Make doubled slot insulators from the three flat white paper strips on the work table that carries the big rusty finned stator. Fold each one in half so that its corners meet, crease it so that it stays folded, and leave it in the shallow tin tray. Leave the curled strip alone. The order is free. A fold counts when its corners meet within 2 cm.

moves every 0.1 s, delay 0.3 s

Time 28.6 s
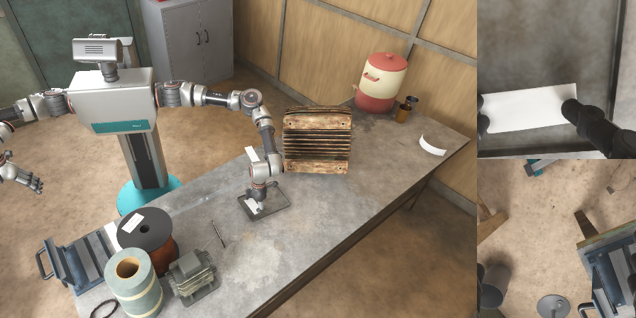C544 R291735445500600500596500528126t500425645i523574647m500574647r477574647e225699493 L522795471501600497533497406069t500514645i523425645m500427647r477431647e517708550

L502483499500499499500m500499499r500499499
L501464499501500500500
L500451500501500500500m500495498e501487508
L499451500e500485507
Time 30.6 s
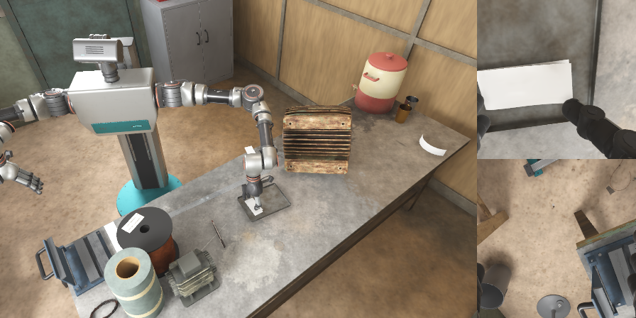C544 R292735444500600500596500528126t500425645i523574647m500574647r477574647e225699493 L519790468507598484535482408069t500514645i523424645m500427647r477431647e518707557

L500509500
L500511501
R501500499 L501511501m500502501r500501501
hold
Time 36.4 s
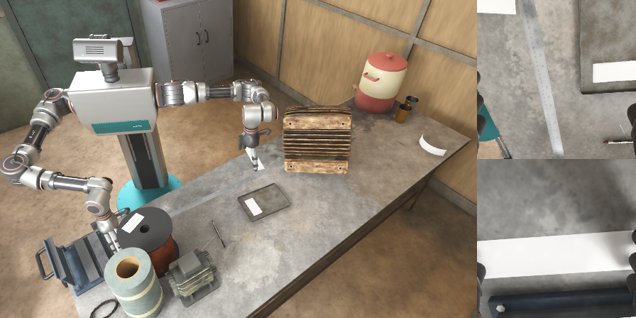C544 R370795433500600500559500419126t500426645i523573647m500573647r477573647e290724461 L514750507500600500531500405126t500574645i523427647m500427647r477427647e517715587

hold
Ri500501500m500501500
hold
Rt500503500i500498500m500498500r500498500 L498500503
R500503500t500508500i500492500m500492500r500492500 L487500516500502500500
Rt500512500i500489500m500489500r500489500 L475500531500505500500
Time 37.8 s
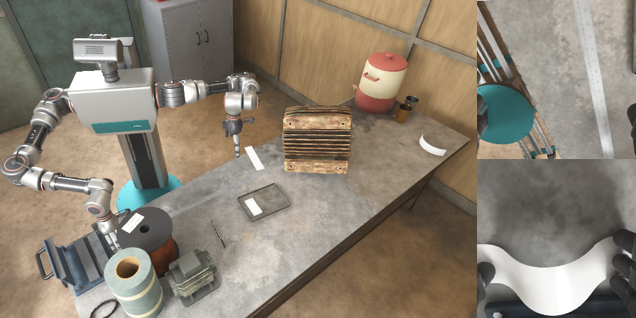C544 R370796433500600499559499419099t500437644i523553646m500554646r477553646e290725461 L493750533501600499518499402126t500574645i523427647m500427647r477427647e508715612

R500500500t500511500i500487500m500487500r500488500
R500498500t500511500i500488500m500488500r500488500
R499497500t500511500i500488500m500488500r500488500
R499496500t500511500i500488500m500488500r500488500
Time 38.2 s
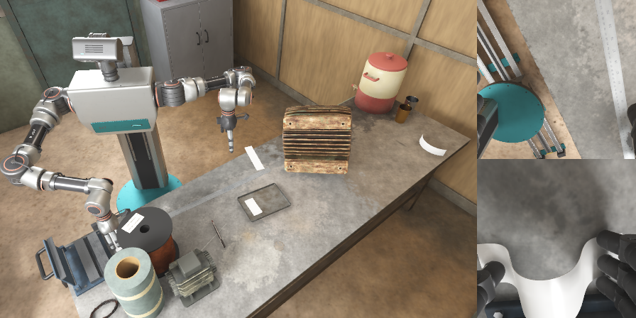C544 R370796433501600499559499419076t500447644i523539646m500541646r477540646e290724461 L490750537500600500517500401126t500574645i523427647m500427647r477427647e507714615

R500495500t500511500i500488500m500489500r500488500
R501495500t500512500i500489500m500489500r500488500
R500495500t500512500i500488500m500489500r500488500
R500496500t500512500i500490500m500489500r500489500
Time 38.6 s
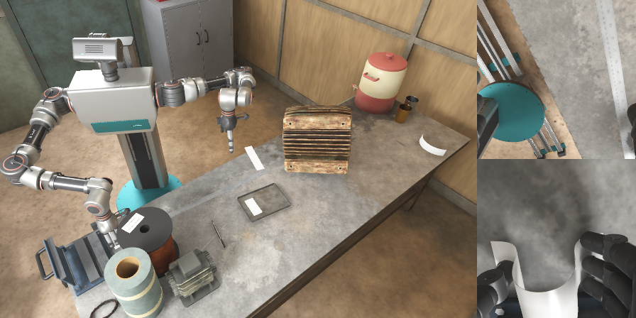C544 R370795433500600499559499419051t500458644i523526646m500527646r477526647e290723461 L490750537500600500517500401126t500574645i523427647m500427647r477427647e507714615

R500496500t500511500i500495500m500496500r500495500
R500495500t500511500i500496500m500495500r500496500
R500495500t500511500
R500495500t500511500
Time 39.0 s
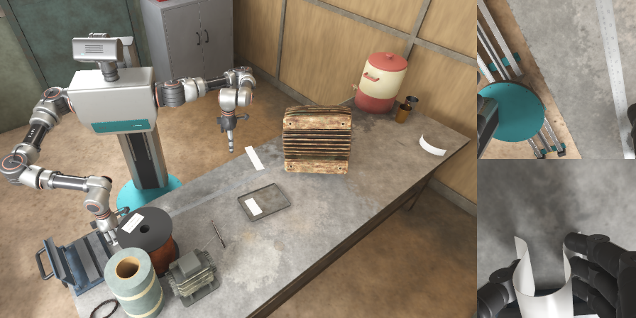C544 R370793433500600499559499419026t500471645i523513647m500514646r477514647e289722461 L490750537500600500517500401126t500574645i523427647m500427647r477427647e507714615

R500493500t500505499i500497499m500497499r500496499
R500491500t500515493i500489496m500490496r500489496
R500487500t500525486i500482493m500483493r500482493
R500483500t500527485i500483493m500483493r500483493
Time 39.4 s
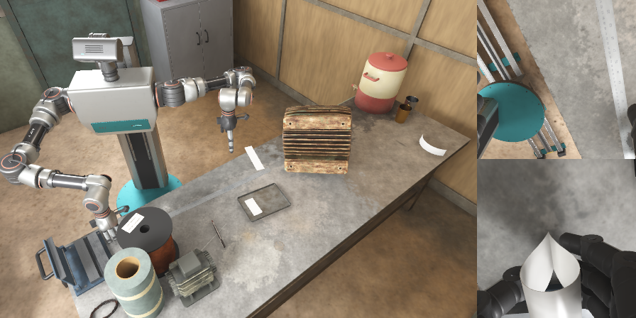C544 R370791433500600499559499419012t500482645i523511647m500511646r477511647e289721461 L490750537500600500517500401126t500574645i523427647m500427647r477427647e507714615

R500476500t500521489
R500470500t500518490i500494497m500487495r500494497
R500464500t500513493i500498500m500487496r500498500
R497461501t500509496i500501501m500489497r500501501
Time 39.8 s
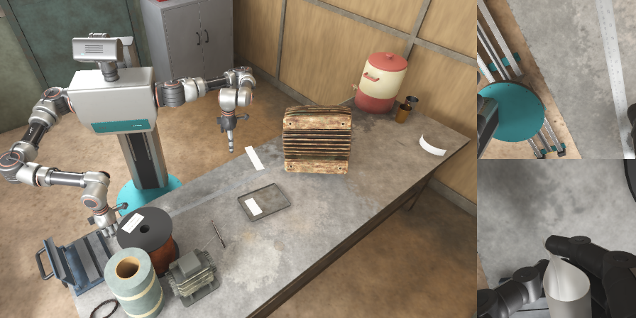C544 R370784433500600499559499419000t500491641i523497642m500507645r477497642e288717461 L490750537500600500517500401126t500574645i523427647m500427647r477427647e507714615

R482464505501504500500t500505498i500502502m500491498r500503502e482478501 Le500499500
R466470509501509500500t500502499i500503502m500493498r500503502e465479505
R459472512500511500500t500500501i500504502m500494498r500504502 Le500500500
R458473513500510500500t500499501i500503502m500495499r500504502 L500499500
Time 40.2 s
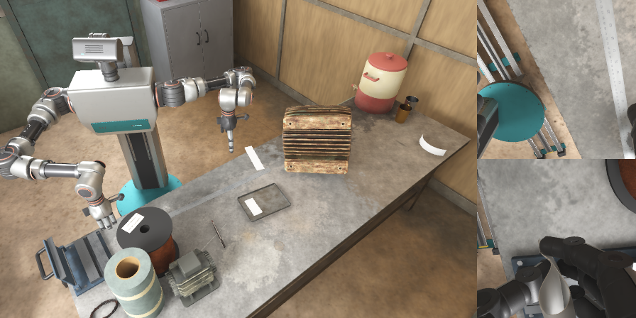C544 R369768433501600499558499419000t500491641i523496642m500507646r477496642e284708461 L490750537500600500517500401126t500574645i523427647m500427647r477427647e507713615

R458472512501510501500t500498501i500503501m500496499r500503502
R457474512501511501500t500498501i500502501m500497499
R458473512501511500500t500498501r500501501
R458474513501510500500t500498501
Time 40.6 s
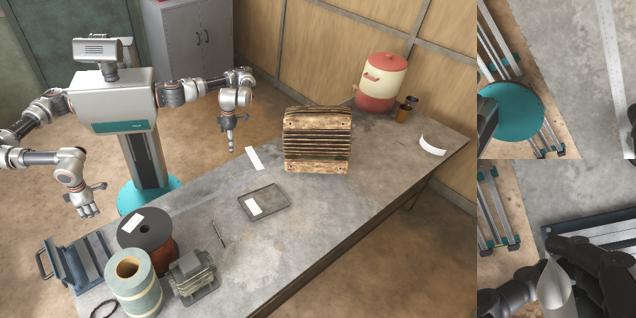C544 R351756438501600499545498411000t500490643i523501645m500506647r477501645e266701465 L490750537500600500517500401126t500574645i523427647m500427647r477427647e507713615

R457475512501510501500t500498501m500499500
R456478512501510501500
R455482512501511501500
R453487511501511500500
